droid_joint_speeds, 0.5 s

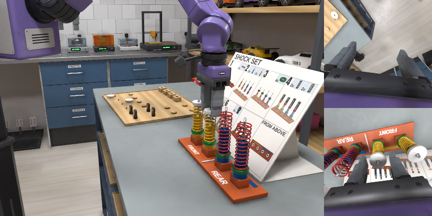R joints 152 45 -77 93 40 -48 -45, 128 -710 972, 0 0 -100, 69 72 0, 50. L joints 155 13 23 102 -4 -72 49, 490 165 1153, 0 0 -100, 0 100 0, 94. Torso joints 837. Base. Camera -593 -950 1220, 83 45 -31, 48 -88 0

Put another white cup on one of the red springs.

[0.06, -0.15, -0.09, 0.04, 0.01, -0.15, 0.06, 0.47, 0.00, 0.00, 0.00, 0.00, 0.00, 0.00, 0.00, 0.00, 0.000, 0.000, 0.000, 0.000]
